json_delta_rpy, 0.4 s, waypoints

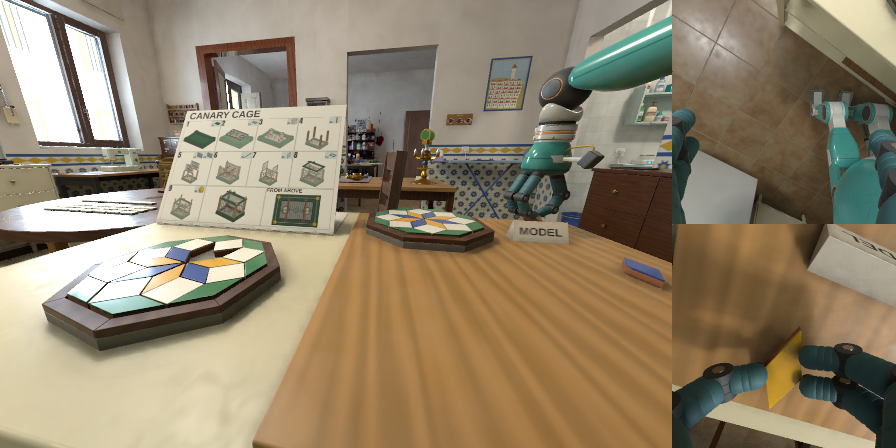R 506 -570 32, 1 1 -100, 11 99 1, 20, tips 0 -20 129, 12 18 131, -12 18 131. L 289 356 268, 0 0 -100, 0 -100 0, 126, tips 0 75 145, 12 -74 147, -12 -74 147. Base. Head -19 16. Camera 181 -30 154, 91 -31 -27, -32 -95 0

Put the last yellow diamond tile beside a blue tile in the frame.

{"right": {"position": {"x": 3.3, "y": 66.5, "z": 24.9}, "rotation": {"roll": 0.0, "pitch": -0.1, "yaw": 0.9}, "grip": 0.04, "thumb": {"thumb_x": 0.0, "thumb_y": 5.3, "thumb_z": -2.6}, "index": {"index_x": 0.0, "index_y": -4.4, "index_z": -1.7}, "middle": {"middle_x": 0.0, "middle_y": -4.5, "middle_z": -2.0}}, "left": {"position": {"x": -0.1, "y": 0.1, "z": 0.0}}, "base": {"forward": 0.0, "left": 0.1, "turn_left": 0.0}, "head": {"pan": 0.2, "tilt": 0.0}}
